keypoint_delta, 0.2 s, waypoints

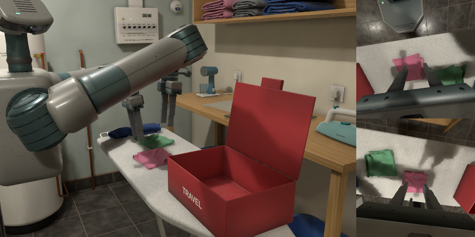R -51 336 1227, -10 99 -6, 46 -1 -89, 51. L -165 388 1214, 14 99 0, -45 6 89, 54. Base. Camera 1369, 0 25 97, 100 2 0

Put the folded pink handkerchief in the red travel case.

R487550521499500500499500500 L504515498496497509496503509 B500500500
